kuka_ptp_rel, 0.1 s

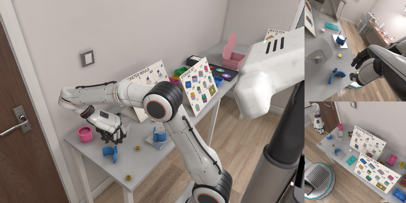R joints -11 28 83 -64 128 105, 562 8 165, 0 0 -100, -75 -66 0, 26, tips 21 43 176, 34 90 178, 8 90 178, -14 57 94, -31 55 85. Torso joints 427. Base. Camera -31 475 879, 50 -66 -56, -80 -61 1

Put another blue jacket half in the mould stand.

PTP_REL {A1 -0.02, A2 -0.28, A3 0.07, A4 -0.20, A5 0.31, A6 -0.23}
GRIP(25.4)
SET_torso({t1 -10.0})
